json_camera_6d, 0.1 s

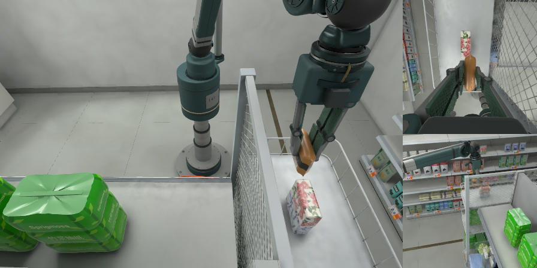R 244 27 539, 3 76 65, -100 0 6, 29. Camera 619, -4 -68 -74
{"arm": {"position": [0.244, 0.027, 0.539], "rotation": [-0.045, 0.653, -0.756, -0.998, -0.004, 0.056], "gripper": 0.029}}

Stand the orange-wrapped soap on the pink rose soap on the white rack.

{"arm": {"position": [0.251, 0.067, 0.511], "rotation": [-0.042, 0.636, -0.771, -0.998, 0.003, 0.057], "gripper": 0.024}}
